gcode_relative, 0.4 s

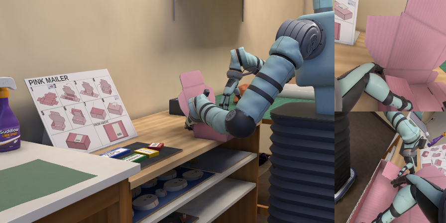R 385 -58 871, -10 -28 -95, 31 90 -30, 81, tips 13 -14 102, 18 92 103, 4 92 105. L 471 55 811, -12 -87 -47, -95 -4 31, 76, tips 23 7 104, 18 -82 105, 4 -82 105. Base. Camera -341 1596 1196, 52 -83 -19, -85 -53 0

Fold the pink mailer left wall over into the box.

T1 G91 G1 X-59.8 Y32.0 Z2.9 A9.5 B-3.6 C10.8 S80.6
T1 M100 (thumb) -0.1 2.0 0.0
T1 M100 (index) 0.0 -2.3 0.3
T1 M100 (middle) 0.0 -4.1 1.5
T2 G91 G1 X0.0 Y0.0 Z0.0 A0.0 B0.0 C0.0 S61.4
T2 M100 (thumb) -2.1 -2.4 -0.7
